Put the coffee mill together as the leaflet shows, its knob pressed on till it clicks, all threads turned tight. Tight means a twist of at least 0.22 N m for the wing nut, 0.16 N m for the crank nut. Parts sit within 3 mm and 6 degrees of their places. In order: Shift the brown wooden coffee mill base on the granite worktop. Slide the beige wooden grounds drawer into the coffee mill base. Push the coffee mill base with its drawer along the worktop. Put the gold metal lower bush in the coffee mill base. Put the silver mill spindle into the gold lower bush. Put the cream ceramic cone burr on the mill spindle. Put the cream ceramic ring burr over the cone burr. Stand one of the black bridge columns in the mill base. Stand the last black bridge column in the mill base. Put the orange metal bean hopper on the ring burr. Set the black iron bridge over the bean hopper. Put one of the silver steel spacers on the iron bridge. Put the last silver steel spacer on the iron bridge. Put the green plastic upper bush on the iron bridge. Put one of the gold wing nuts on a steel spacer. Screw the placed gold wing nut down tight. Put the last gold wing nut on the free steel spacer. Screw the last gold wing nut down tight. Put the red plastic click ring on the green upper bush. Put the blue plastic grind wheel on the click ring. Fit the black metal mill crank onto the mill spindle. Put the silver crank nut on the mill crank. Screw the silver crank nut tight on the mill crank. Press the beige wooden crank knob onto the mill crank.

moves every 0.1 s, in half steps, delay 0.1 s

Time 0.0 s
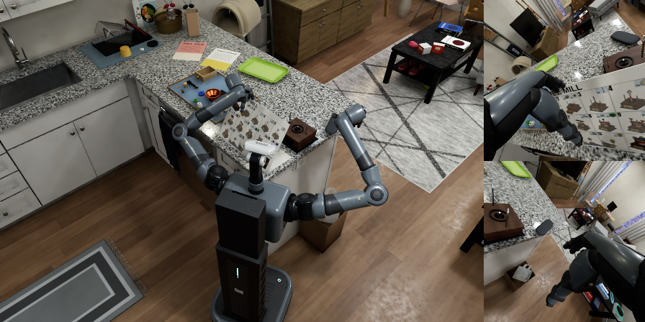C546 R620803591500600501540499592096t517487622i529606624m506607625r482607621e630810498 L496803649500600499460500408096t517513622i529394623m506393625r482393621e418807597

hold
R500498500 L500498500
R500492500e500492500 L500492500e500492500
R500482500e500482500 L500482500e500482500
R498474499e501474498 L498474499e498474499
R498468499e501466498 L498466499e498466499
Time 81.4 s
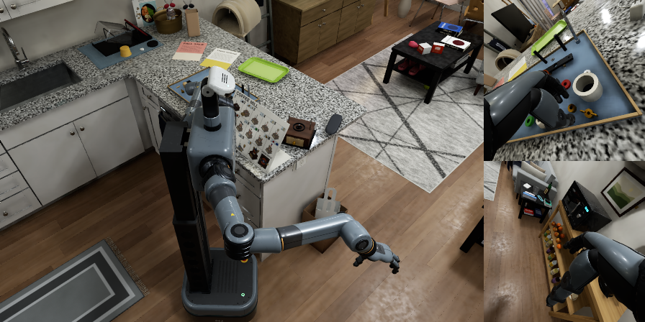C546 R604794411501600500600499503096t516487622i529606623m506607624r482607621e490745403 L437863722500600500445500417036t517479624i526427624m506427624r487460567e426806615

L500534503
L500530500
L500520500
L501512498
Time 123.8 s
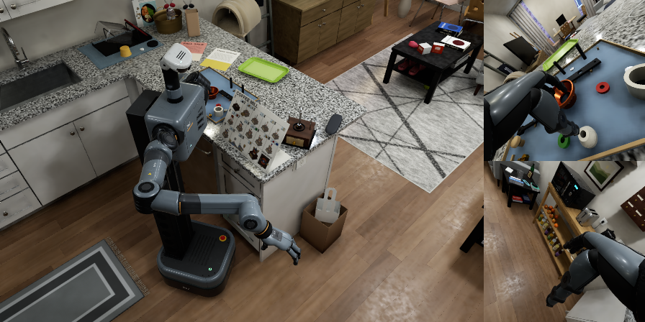C546 R525795425501600500597499476096t516487622i529606623m506607624r482607621e412747448 L428857747512598513432518429050t517499624i528408625m506456575r487460567e383802639

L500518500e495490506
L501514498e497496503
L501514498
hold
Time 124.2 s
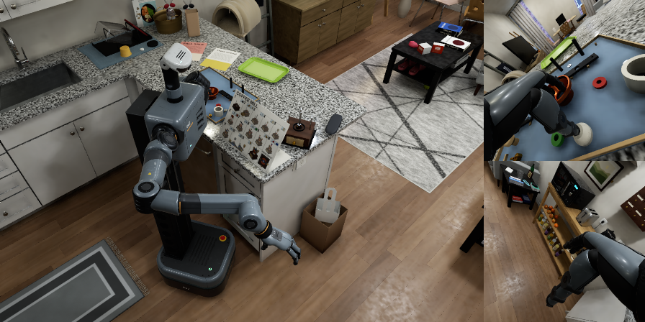C546 R525796425501600500597499476096t516487622i529606623m506607624r482607621e412747448 L428861747512598513432518429051t517499624i528408625m506456575r487460567e382800641

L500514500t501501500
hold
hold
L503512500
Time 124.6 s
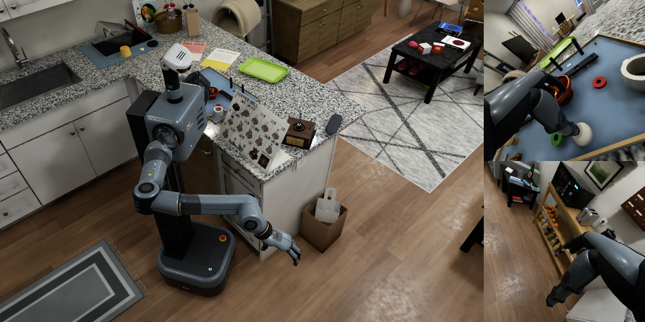C546 R525796425501600500597499476096t516487622i529606623m506607624r482607621e412747448 L428861747511599513432517429051t516499624i528408625m506456575r487460567e382800641

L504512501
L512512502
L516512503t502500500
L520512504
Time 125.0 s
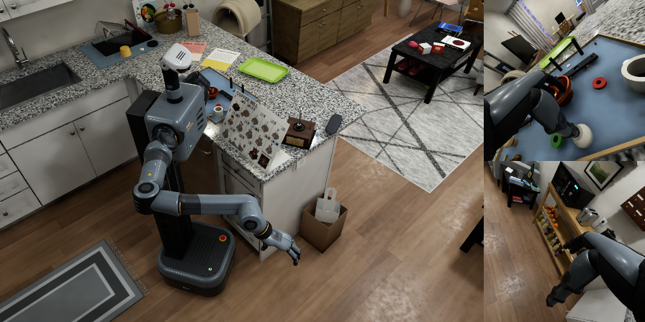C546 R525796425501600500597499476096t516487622i529606623m506607624r482607621e412747448 L429861747511599513432517429054t515502623i528408625m506456575r487460567e382800642

L523510503
L523504503t502496500
L523504503t503495500
L522504505
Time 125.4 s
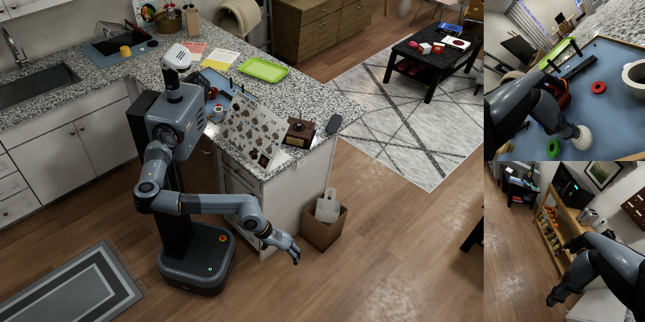C546 R525796425501600500597499476096t516487622i529606623m506607624r482607621e412747448 L433862748511599513432517429053t516502623i528408625m506456575r487460567e384801643

L520504504t502496501
L517504504
L516504503t501498501
hold
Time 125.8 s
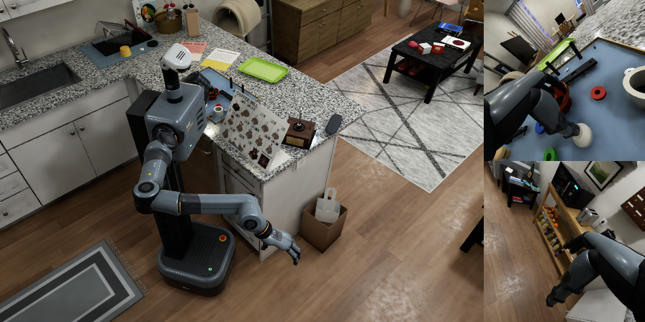C546 R525795425501600500597499476096t516487622i529606623m506607624r482607621e412747448 L437862748512599513432517429051t517500623i528408625m506456575r487460567e385802644

hold
hold
L504490501i500499500
L504474501500498497500t500499500i500502499
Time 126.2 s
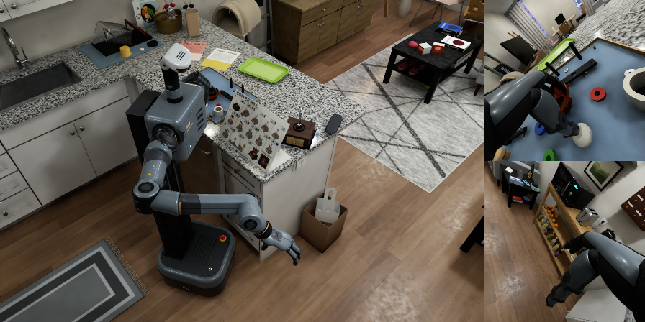C546 R525796425501600500597499476096t516487622i529606623m506607624r482607621e412747448 L437862748511599513432517429050t517499624i528408625m506456575r487460567e385803644

L496468505500488497500t499500500i499508492
L486472504497474497500i499512486
L482482503491460495500t499497500i499510492e507512482
L479492506489452494500t500483498i499507503m500500498r500500498e501504486
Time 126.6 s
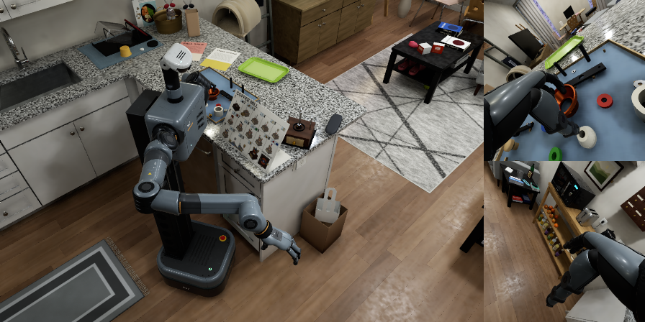C546 R525795425501600500597499476096t516487622i529606623m506607624r482607621e412747448 L436856749512599512443517420044t517498624i527420615m506456575r487460567e385803642

L478498505491448492500t500497497i500501496m500500499r500501500e497500487
L479502504492446491500t500497491m500500501r500500501e497500487
L480504502492446491500t500497485i500498493m500500501r500500501e500502490
L483504499493446489500t500491493i500502500e502504491
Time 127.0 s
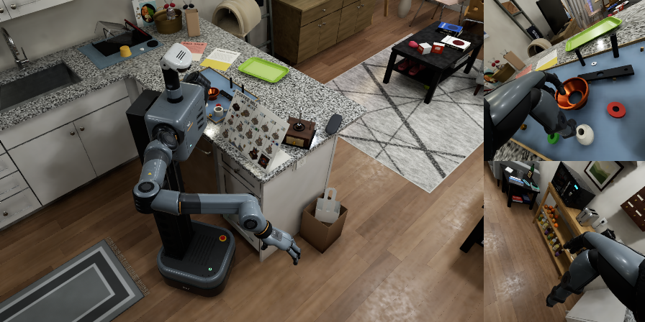C546 R525795425501600500597499476096t516487622i529606623m506607624r482607621e412747448 L431856750514599510479512403034t517490618i527423611m506456575r487460567e385803639

L487506494496446489500t501486499i499513495m500500497r500500497e500504490
L488506490496446489500t500500497i500500499m500501500r500500499e499502492
L490508487497448487500t500496494i500502497m500500499e499500494
L494510485499448486500t500506496i501492501m500500502r500500502e498498499
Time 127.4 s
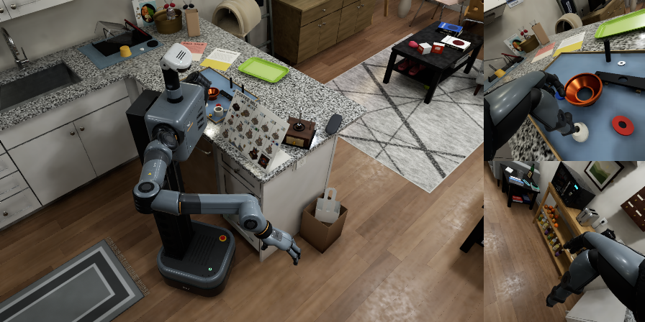C546 R525796425501600500597499476096t516487622i529606623m506607624r482607621e412747448 L428857748518598512521508403022t518480611i526428608m506457574r487460565e385804638

L498510483500446487500e497498503
L501510480500446487500t500505500m500500501e498498506
L503512477502448488500e502500507
L505514478503450490500e505502509
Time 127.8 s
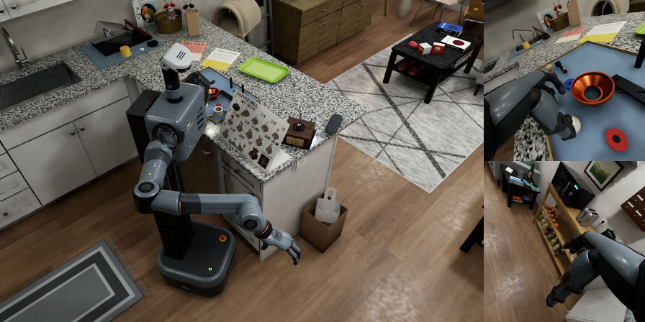C546 R525795425501600500597499476096t516487622i529606623m506607624r482607621e412747448 L428859744522595520558504419029t518485608i527422609m506456575r487460567e384804638

L505512481503458490500e506504512
L504512485502466491500e504502511
L505512491502476494500e504500511
L504510495503486497500e502500510
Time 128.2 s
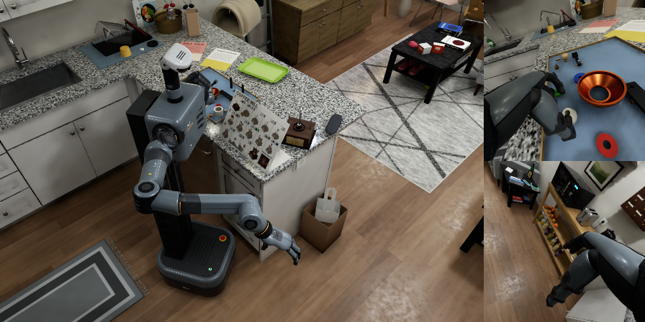C546 R525795425501600500597499476096t516487622i529606623m506607624r482607621e412747448 L429861741521593529580501440029t517485608i527422609m506456575r487460567e385804639

hold
L498502499500498500500
hold
L500500500
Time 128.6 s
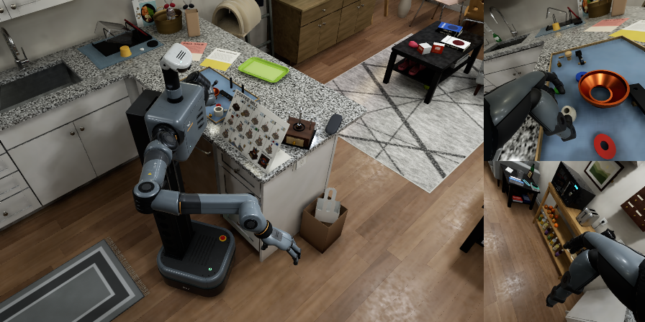C546 R525795425501600500597499476096t516487622i529606623m506607624r482607621e412747448 L429863740520593531583501444029t517485608i527422609m506456575r487460567e386804640

hold
L501510498497500500500
L501520498
L501528498
L500530500
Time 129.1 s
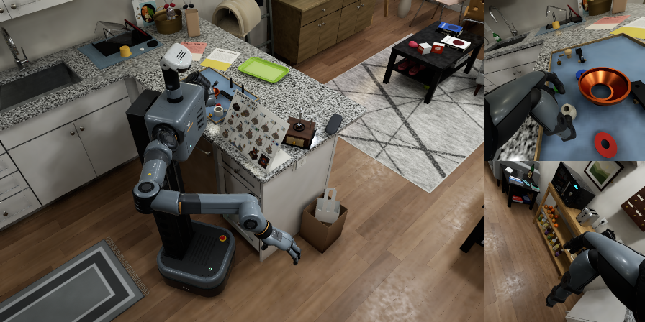C546 R525795425501600500597499476096t516487622i529606623m506607624r482607621e412747448 L429865740520593530583500444029t517485608i527422609m506456575r487460567e386805641

L500532500
L500530500
L501522498
L498512499
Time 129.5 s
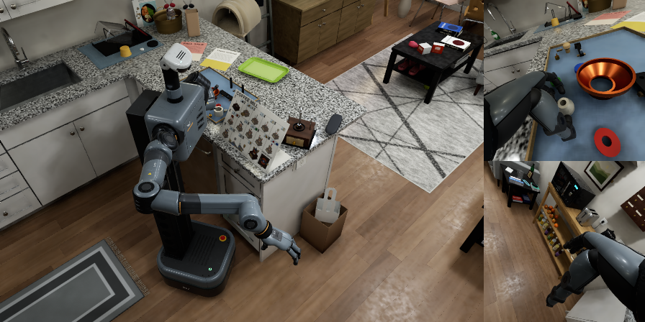C546 R525795425501600500597499476096t516487622i529606623m506607624r482607621e412747448 L429872740520593530583500444029t517485608i527422609m506456575r487460567e389807640

L500504500
hold
Lt500497500i500503501
Lt500495500i500505501
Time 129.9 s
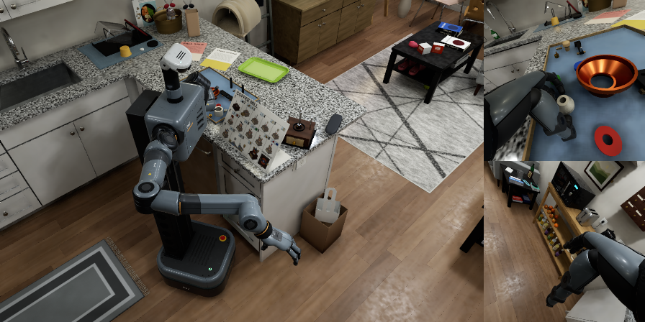C546 R525796425501600500597499476096t516487622i529606623m506607624r482607621e412747448 L429873740520593530583500444029t518485608i527422609m506456575r487460567e389808640

Li500505500
Lt499496500i499505500
Lt499497500i499505500
Li499505500
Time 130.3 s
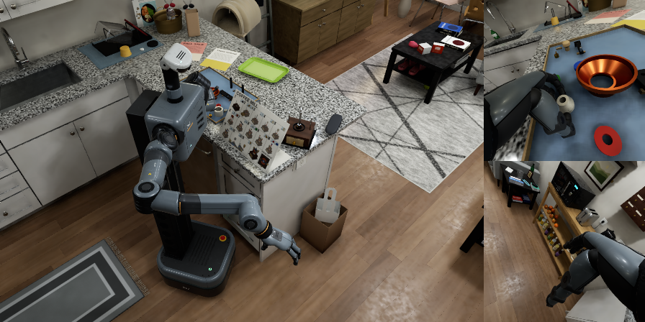C546 R525796425501600500597499476096t516487622i529606623m506607624r482607621e412747448 L429873740520593530583500444021t518480608i526428609m506456575r487460567e389808640

Lt500497500i500501500
Lt500499499i500502498r500500499
Lt500496499i499505498m500500497r500500497
Lt500494499i499508497
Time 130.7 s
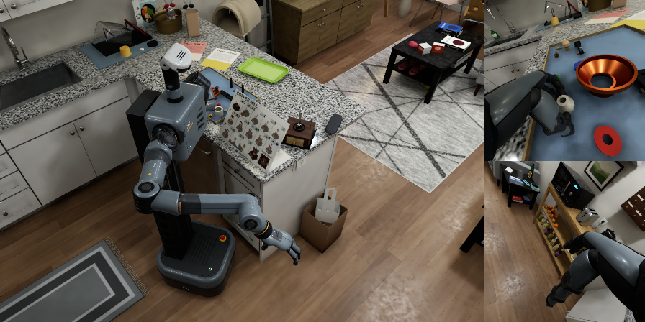C546 R525796425501600500597499476096t516487622i529606623m506607624r482607621e412747448 L429873740520593530583500444019t517479607i526431609m506456575r487460566e389808640

Lm500500497r500500497
Lt501492498i499508497m500500497r500500497
Lm500500497r500500497
Li499509497m500500497r500500497
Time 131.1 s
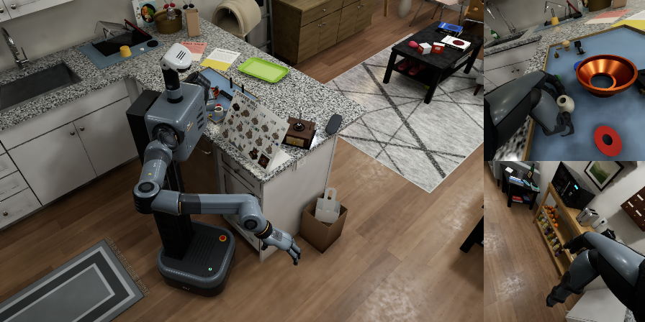C546 R525796425501600500597499476096t516487622i529606623m506607624r482607621e412747448 L429873740520593530583500444018t517478608i526431609m506456571r487460562e389808640

Lm500500497r500500497
L499500502
L499486502m500500497r500499497e492490504
L502468501
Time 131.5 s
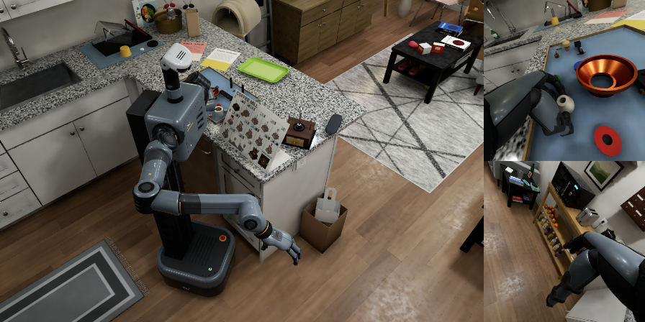C546 R525796425501600500597499476096t516487622i529606623m506607624r482607621e412747448 L429873740520593530583500444017t516478608i526431609m506456567r487460559e389808640

L509446505500502500500t502496499i500507498m500500497
L519432508500506500500t502498499i500505498m500499498r500498499
L539424516500518500500m500499500r500499500e486478527
L557422525500528500500r500499501e487472541
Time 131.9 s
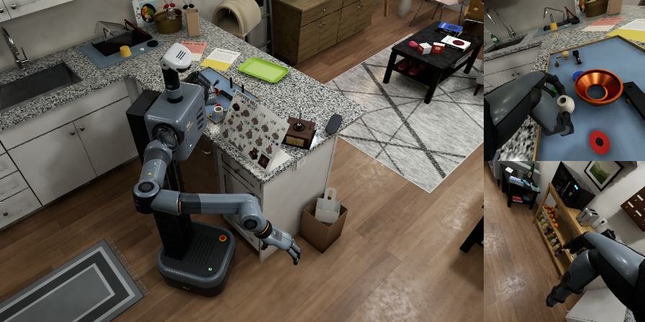C546 R525796425501600500597499476096t516487622i529606623m506607624r482607621e412747448 L432860741521593529581500441018t517478608i526431610m506456564r487458557e387805642

L571428529500538500500e492470548
L580436531500544500500e497470552
L584442532500546500500e506476553
L589448530498546499500t501497499e523500544
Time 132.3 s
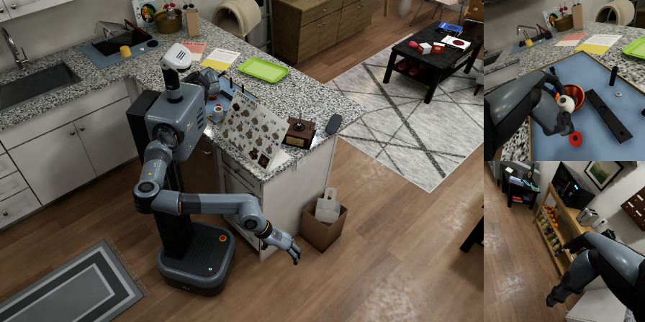C546 R525795425501600500597499476096t516487622i529606623m506607624r482607621e412747448 L449845747528593522560500420018t517478608i526431610m506455565r486457558e385798652

L592452526498546499500t501496498i500506497e542526534
L594454524500544500500t501495498i499507497m500500499r500500499e552534531
L595456523501546498500t501496498e544512544
L597460520501548498500t501497499i500506498e532484556
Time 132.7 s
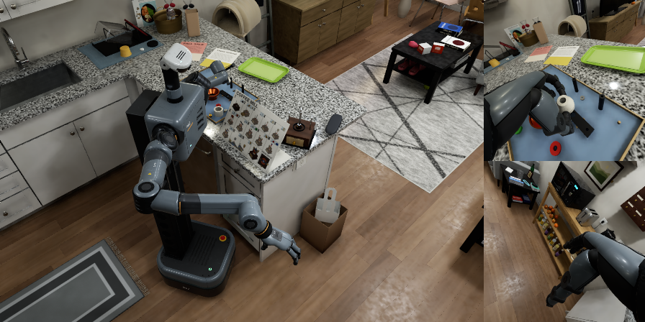C546 R525795425501600500597499476096t516487622i529606623m506607624r482607621e412747448 L470834753534594510528500404018t517478608i526431609m506455565r486457557e393802661

L598462512500548500500t501496499e529472562
L599462508500548500500t501495498i499507497e533468560
L598464502501550498500t501494498i499508497e538466559
L601466496501550498500i499509497m500500499e542464557
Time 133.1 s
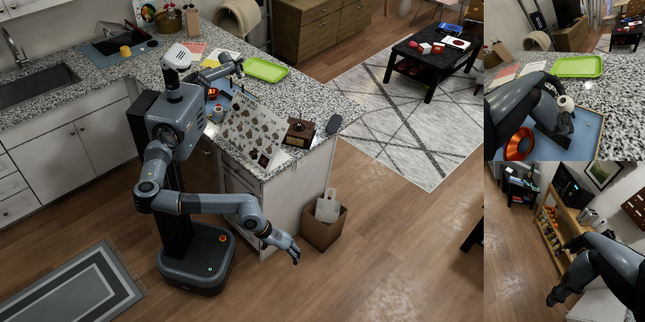C546 R525795425501600500597499476096t516487622i529606623m506607624r482607621e412747448 L492826755535593496491500400018t517478608i526431609m506455564r486457557e401797674

L601468489500552500500t502493498
L602470482500554500500
L598472474501554498500i499509496
L597474465500554497500
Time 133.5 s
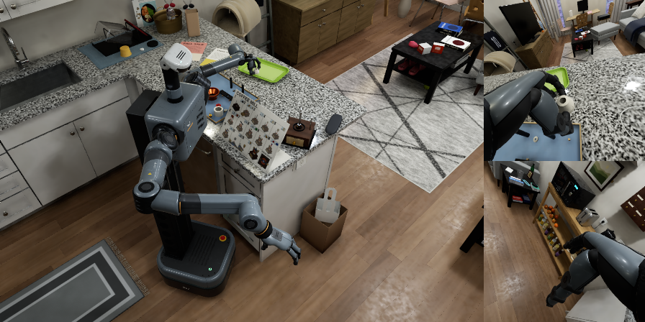C546 R525795425501600500597499476096t516487622i529606623m506607624r482607621e412747448 L515819751531594483452500412018t516478608i526431610m506455563r486457557e411789686

L595476456498556499500
L588478448500556500500
L585480440500556500500
L581482432500556500500
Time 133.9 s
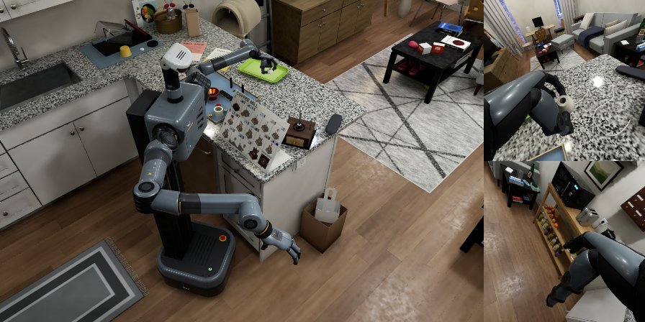C546 R525795425501600500597499476096t516487622i529606623m506607624r482607621e412747448 L535814740521593471420500440018t516478608i526431610m506455563r486457557e426783694

L574484424500556500500
L568486419500554500500
L562488414500552500500e566482504
L557490410500552500500e564482500
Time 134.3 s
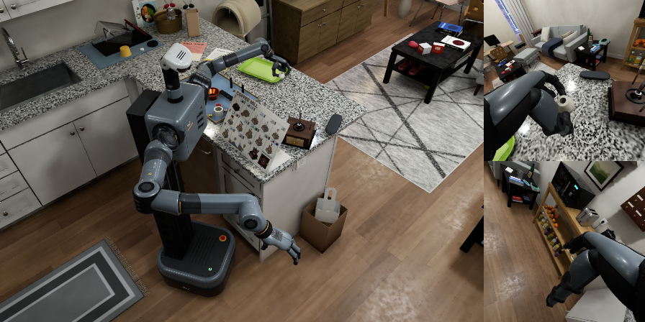C546 R525795425501600500597499476096t516487622i529606623m506607624r482607621e412747448 L551811723507593465402500479018t516478608i526431610m506455563r486457557e442780696

L551494405500552500500
L548496402500550500500
L542500400500550500500
L538502399498550499500
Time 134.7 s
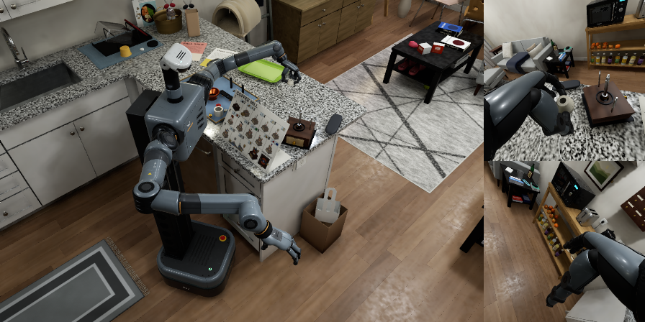C546 R525795425501600500597499476096t516487622i529606623m506607624r482607621e412747448 L562810702493594465402499518018t516478608i526432610m506455563r486457557e457777696

L535506397498550499500
L530510399500550500500
L528514399500550500500
L524518404500550500500
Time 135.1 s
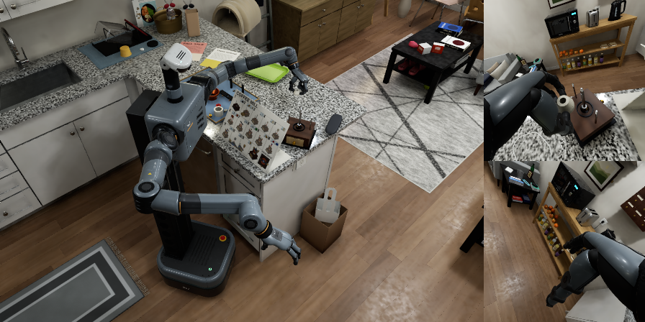C546 R525795425501600500597499476096t516487622i529606623m506607624r482607621e412747448 L568812679480593471416499555018t516478608i526432610m506455563r486457557e471777691

L517524419500542500500
L512526440498532499500
L506526464498520499500t503494498i499508497r500500499
L501522483t503497499i500505498
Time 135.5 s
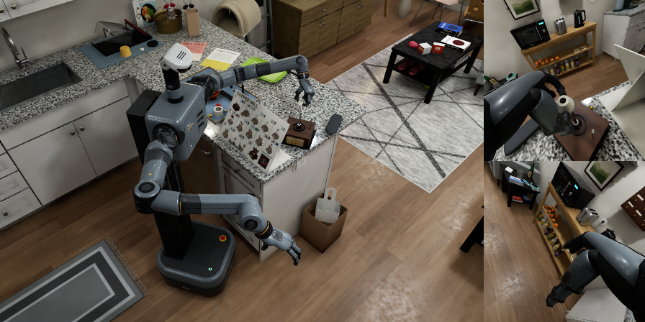C546 R525796425501600500597499476096t516487622i529606623m506607624r482607621e412747448 L572818663472593477436500577018t516478608i526431610m506455563r486457557e484780683

L499514494t502498499
Lm500500501r500500501
Lm500500502r500500502
Lt501496499i500505499
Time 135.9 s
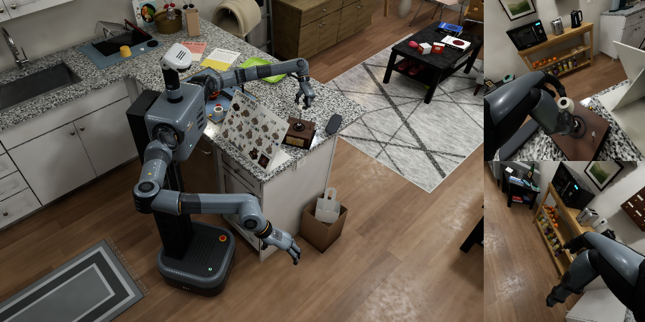C546 R525795425501600500597499476096t516487622i529606623m506607624r482607621e412747448 L572820662472593478437500577017t518478608i526433609m506455564r486457557e485782681

hold
L500500500500500503500
L500500500502500507500
L501500498501500508500
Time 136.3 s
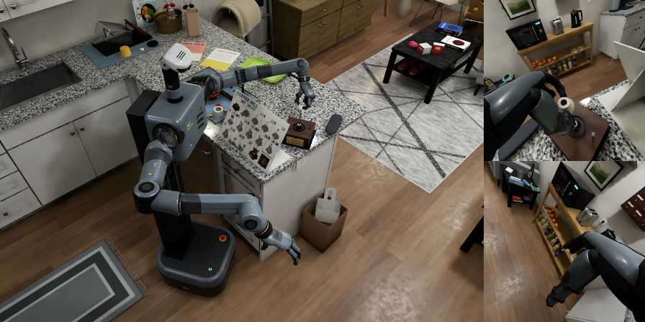C546 R525796425501600500597499476096t516487622i529606623m506607624r482607621e412747448 L572820662471593478437499577017t518477608i526433610m506455565r486457558e485782681

L503498497501500508500
L503500497502500507500
L503500497502500507500
hold
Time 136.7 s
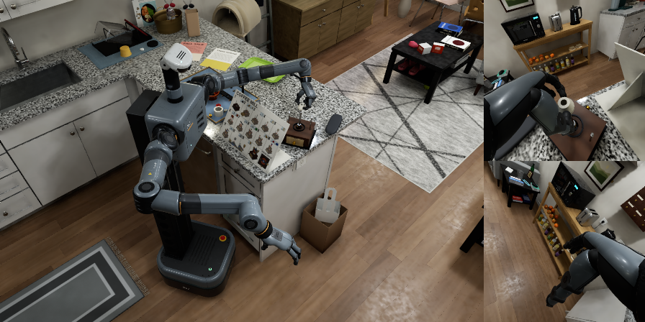C546 R525796425501600500597499476096t516487622i529606623m506607624r482607621e412747448 L572820661465591479437494577017t518477608i526433610m506455565r486457558e488781679

hold
hold
hold
L499502502499500502500
L502506501
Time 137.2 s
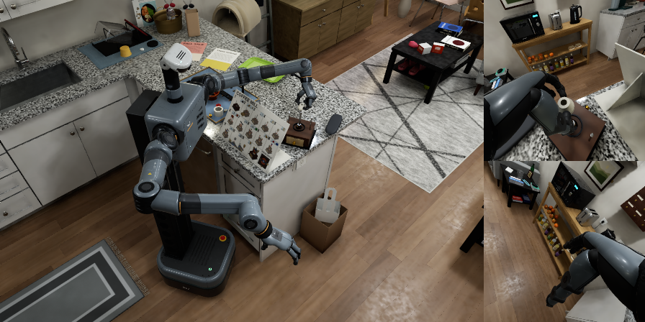C546 R525795425501600500597499476096t516487622i529606623m506607624r482607621e412747448 L572820661464591479437493577017t518477608i526433610m506455565r486457558e489780679

L500514500
L500518500
L500516500
L500510500
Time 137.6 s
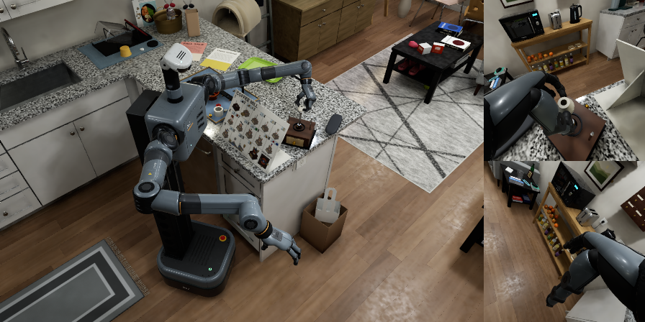C546 R525796425501600500597499476096t516487622i529606623m506607624r482607621e412747448 L572823661463591478437493577017t518477608i526433610m506455565r486457558e490781678

L498510499t500496498i500505497m500500501
L500510500t500495498i500506497m500501500
L500510500i499507497m500500499r500500499
Lt500494498i499508497
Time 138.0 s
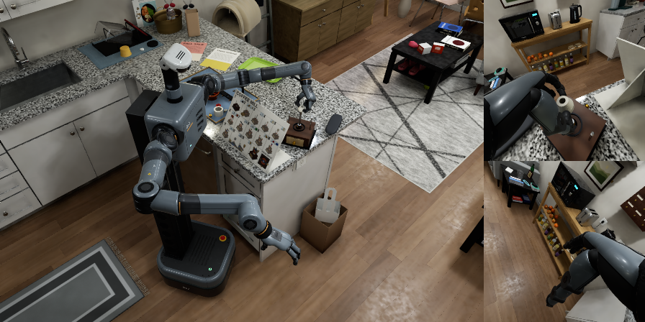C546 R525795425501600500597499476096t516487622i529606623m506607624r482607621e412747448 L572824661464591478437493577017t518477608i526432609m506456565r486457558e490782677

Lt500493498i499509497
Li499510496m500500499r500500499
hold
L500506503497500500500
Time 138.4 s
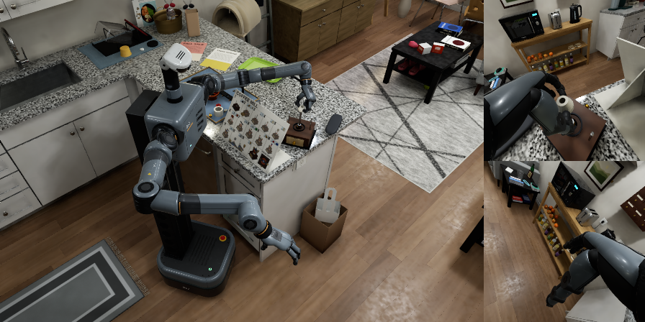C546 R525795425501600500597499476096t516487622i529606623m506607624r482607621e412747448 L572824661464591478437493577017t518477608i526432610m506455564r486457557e490782677

L500506503497500497500
L499506502497500497500
L497506503497500497500
L499506502497500497500
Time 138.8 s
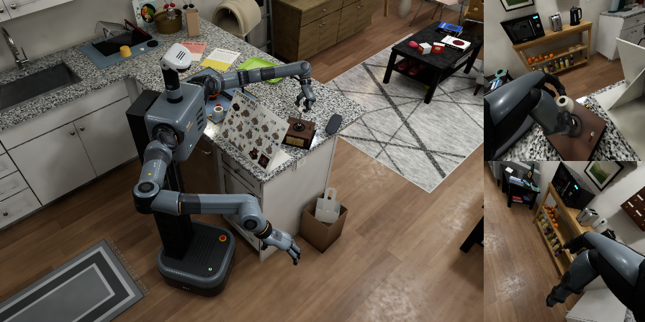C546 R525796425501600500597499476096t516487622i529606623m506607624r482607621e412747448 L572824661465591477437496578017t518477608i526432610m506455564r486457556e489782678

L499506502497500497500
L499504502497500497500
L499504502497500497500
L500504503
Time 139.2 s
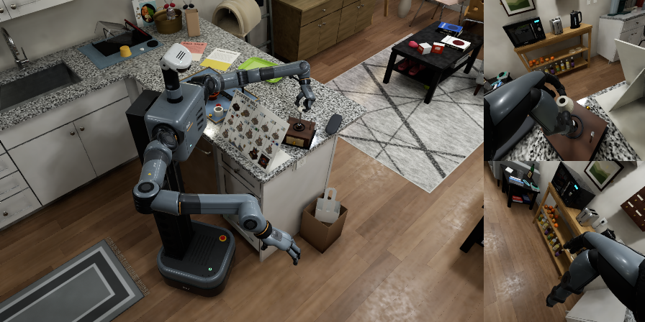C546 R525796425501600500597499476096t516487622i529606623m506607624r482607621e412747448 L572824661467591475437499578017t518477608i526432610m506455564r486457556e488783678

L500506503
hold
L499506502
L497506500
hold
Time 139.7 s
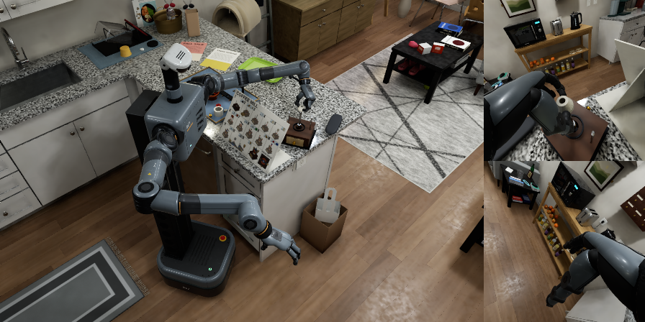C546 R525795425501600500597499476096t516487622i529606623m506607624r482607621e412747448 L572824662468591474437500578017t518477608i526432610m506455564r486457556e488783678

L497506500
L498506499
hold
L503506500
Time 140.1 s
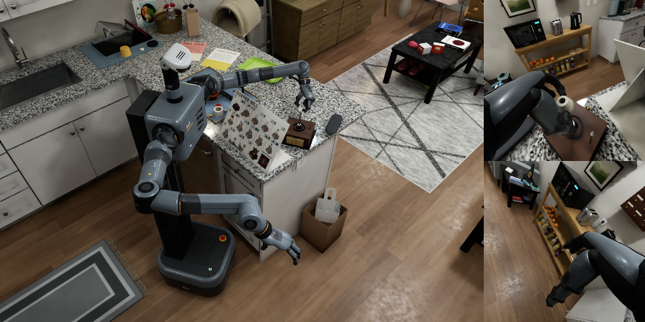C546 R525795425501600500597499476096t516487622i529606623m506607624r482607621e412747448 L572824661468591474437500578017t518477608i526432610m506455564r486457556e488783679

hold
L503506503
L502506504
L499508504
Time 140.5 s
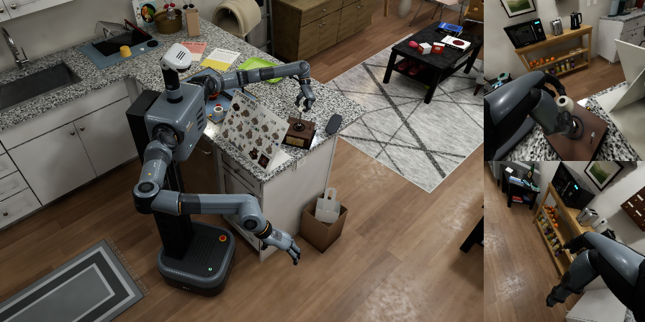C546 R525795425501600500597499476096t516487622i529606623m506607624r482607621e412747448 L572824661468591474437500578017t518477608i526432610m506455564r486457556e488783678

hold
L496506505
L496508502
L496508499
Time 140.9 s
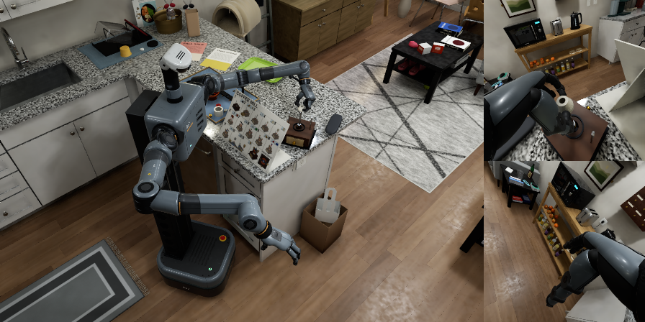C546 R525795425501600500597499476096t516487622i529606623m506607624r482607621e412747448 L572824662468591474437500578017t518477608i526432610m506455564r486457556e488783678

L497508497
L500508497
hold
L503508500
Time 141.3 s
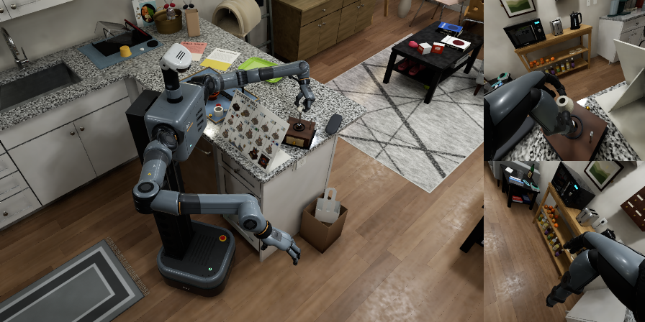C546 R525795425501600500597499476096t516487622i529606623m506607624r482607621e412747448 L572824661468591474437500578017t518477608i526432610m506455564r486457556e488783679

L504508501
L503508503
L500510503
L497510503
